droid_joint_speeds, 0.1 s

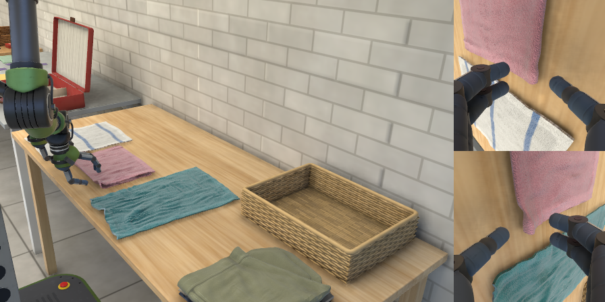R joints -63 -32 102 0 -70 64, 237 -93 58, 65 -1 -76, 76 -2 65, 43, tips 0 -30 146, 12 29 146, -12 29 146. L joints -50 -38 104 0 -66 51, 234 148 56, 65 1 -76, -76 -1 -65, 43, tips 0 31 146, 12 -29 147, -12 -29 147. Torso joints 820. Base. Camera -275 -1472 777, 58 71 -41, 78 -63 2

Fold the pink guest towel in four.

[0.51, 0.10, 0.14, 0.22, -0.25, -0.25, 0.62, 0.000, 0.000, 0.000, 0.000, 0.000, 0.000, 0.000, 0.000, 0.000, 0.45, 0.01, 0.17, 0.29, -0.20, -0.27, 0.62, 0.000, 0.000, 0.000, 0.000, 0.000, 0.000, 0.000, 0.000, 0.000, 0.000, 0.000, 0.000, 0.00]
